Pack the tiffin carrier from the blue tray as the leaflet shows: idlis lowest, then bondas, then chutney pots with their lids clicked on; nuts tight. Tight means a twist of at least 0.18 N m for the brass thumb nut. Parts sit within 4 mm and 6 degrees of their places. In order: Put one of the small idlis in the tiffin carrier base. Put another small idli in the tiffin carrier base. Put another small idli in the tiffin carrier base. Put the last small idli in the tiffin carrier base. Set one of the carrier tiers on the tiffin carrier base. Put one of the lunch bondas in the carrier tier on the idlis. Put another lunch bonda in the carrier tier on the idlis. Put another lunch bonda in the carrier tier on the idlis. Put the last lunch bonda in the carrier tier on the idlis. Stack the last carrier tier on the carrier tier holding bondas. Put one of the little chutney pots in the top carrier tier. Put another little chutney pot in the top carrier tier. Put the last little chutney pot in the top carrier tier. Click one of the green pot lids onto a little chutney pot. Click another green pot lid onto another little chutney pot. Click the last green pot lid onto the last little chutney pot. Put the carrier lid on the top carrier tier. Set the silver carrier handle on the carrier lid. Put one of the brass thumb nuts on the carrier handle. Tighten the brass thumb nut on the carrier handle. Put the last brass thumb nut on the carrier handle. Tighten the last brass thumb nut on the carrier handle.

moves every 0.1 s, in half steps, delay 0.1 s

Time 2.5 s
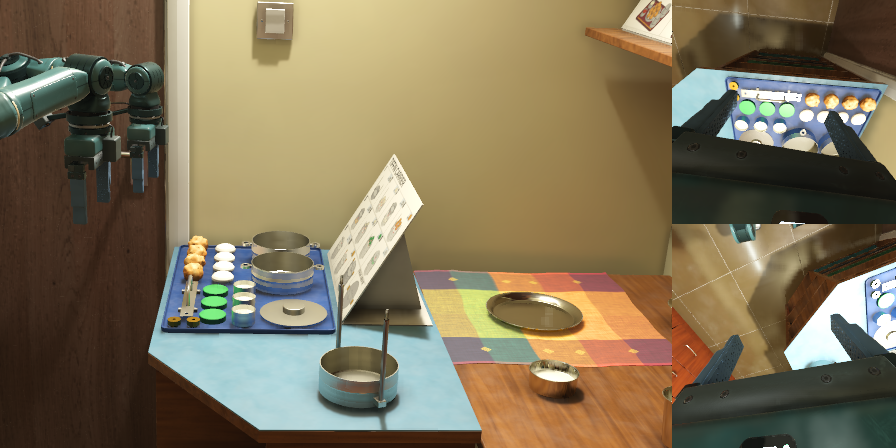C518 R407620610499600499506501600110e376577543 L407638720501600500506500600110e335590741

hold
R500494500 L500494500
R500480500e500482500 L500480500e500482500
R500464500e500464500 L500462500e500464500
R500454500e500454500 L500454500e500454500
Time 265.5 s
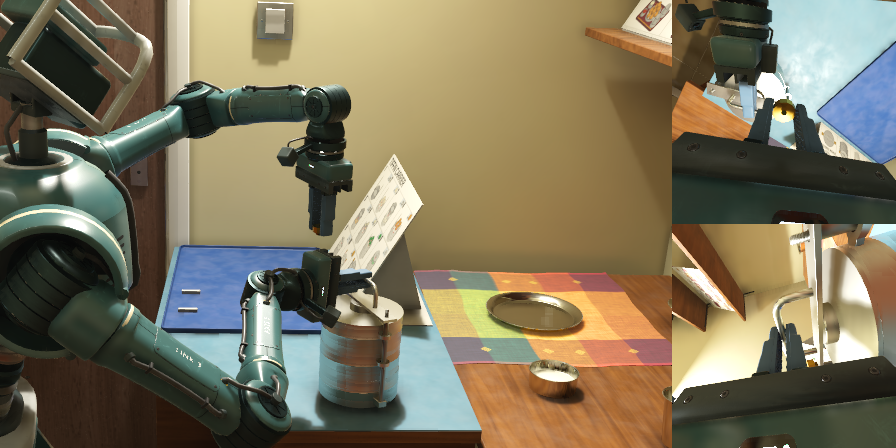C518 R520649629577507563493600497007e480659521 L503628627500600500445500583026e444588670

L583510434500486498500e565494418
L583532436500486498500e560506416
L577544440500488498500e553516419
L563548452500490498500
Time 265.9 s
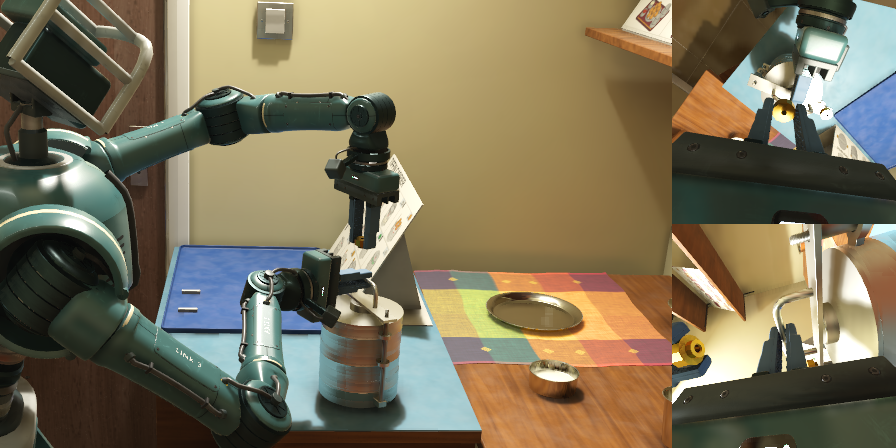C518 R520649629577507563493600497007e480659521 L521632614500600499436500577026e457589652

L548546464500492498500
L532538480500494498500
L517530490
L506516497
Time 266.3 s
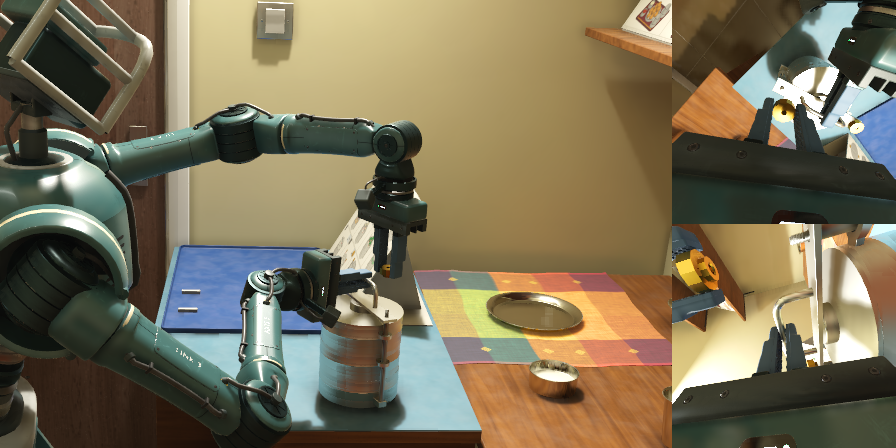C518 R520649629577507563493600497007e480659521 L528640608500600499433501574026e462593644

hold
hold
hold
L500504500500484500500
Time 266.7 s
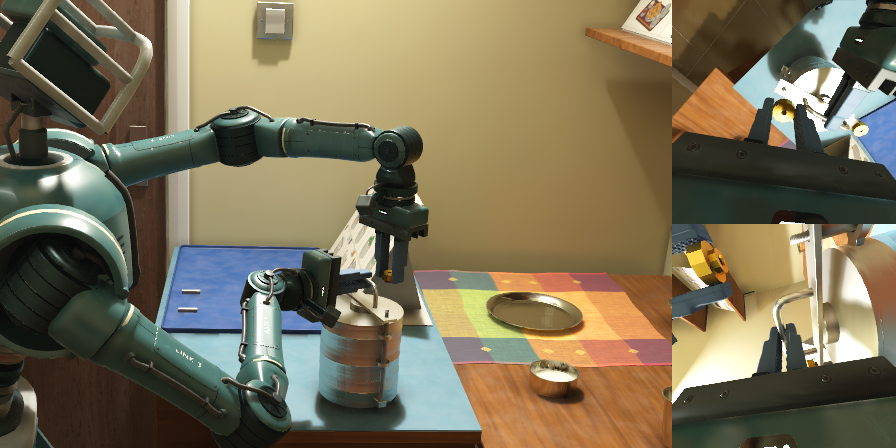C518 R520649629577507563493600497007e480659521 L528641608500600499433501574026e462594644

L500508500500464500500
L500512500500446500500
L500514500500434500500
L500516500500426500500e500498500
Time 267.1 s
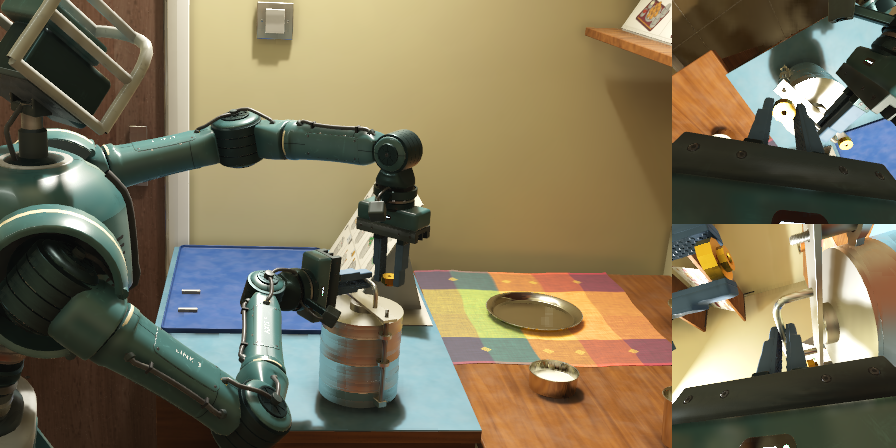C518 R520649629577507563493600497007e480659521 L528643608500600499411501546026e462595644

L500518500500424500500
L500516500500424500500
L500516502500424500500
L500516502500424500500
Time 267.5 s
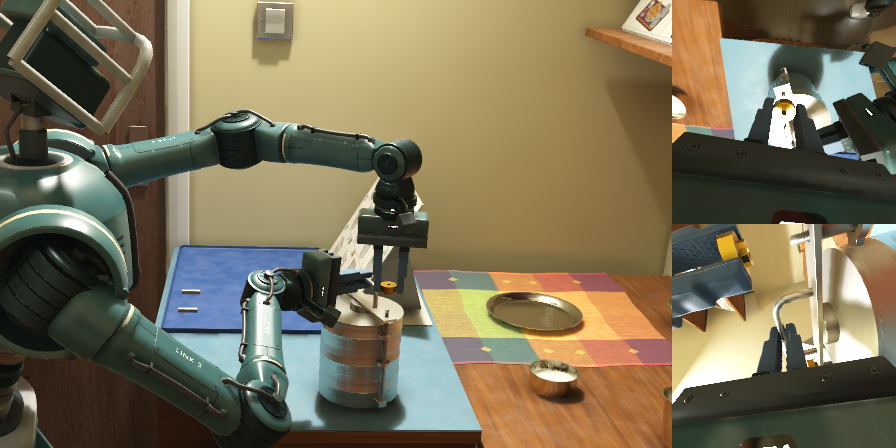C518 R520649629577507563493600497007e480659521 L528647609500600499400500491026e462595645

L500518500500426500500e502502500
L500516500500430500500e500498500
L500514498500438500500e498496500
L500516500500452500500e502504500
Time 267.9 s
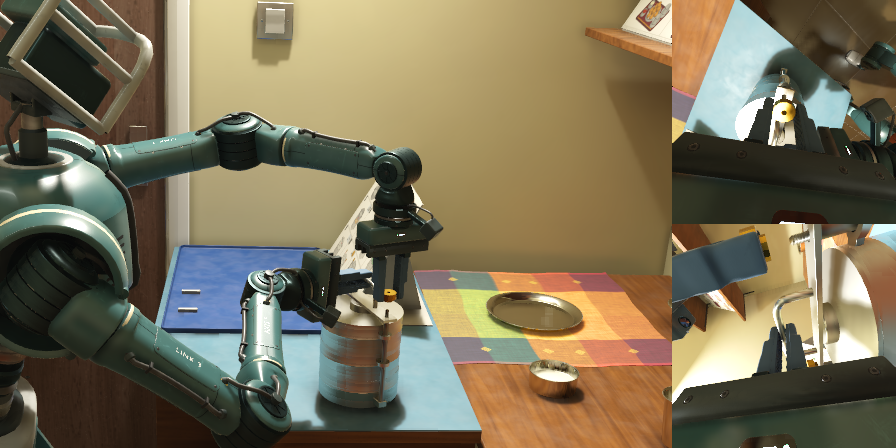C518 R520649629577507563493600497007e480659521 L528650609500600499418500443026e462596645

L500518500500468500500
L500520500500484500500
L500518500
L500516500
